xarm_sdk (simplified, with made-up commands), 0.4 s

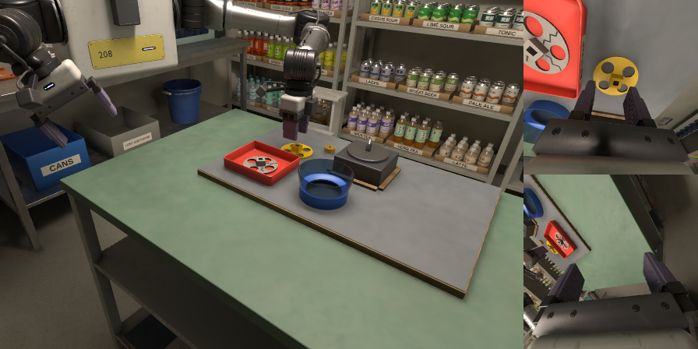R 421 -235 203, 20 39 -90, -26 -86 -44, 94. L 501 248 84, 0 -1 -100, -27 96 -1, 46. Base. Camera 1090 -397 468, -64 57 -51, 66 75 2
right.set_servo_cartesian([420.7, -234.8, 202.6, -154.0, -4.3, -18.8])
right.set_gripper_position(850)
left.set_servo_cartesian([500.9, 247.8, 83.5, -179.6, 0.0, -164.2])
left.set_gripper_position(417)
base.move(0.0, 0.0, 0.0)

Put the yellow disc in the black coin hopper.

right.set_servo_cartesian([420.7, -234.9, 202.7, -154.1, -4.3, -18.8])
left.set_servo_cartesian([501.3, 257.4, 78.0, -179.7, 0.0, -165.6])
base.move(0.0, -0.1, 0.0)
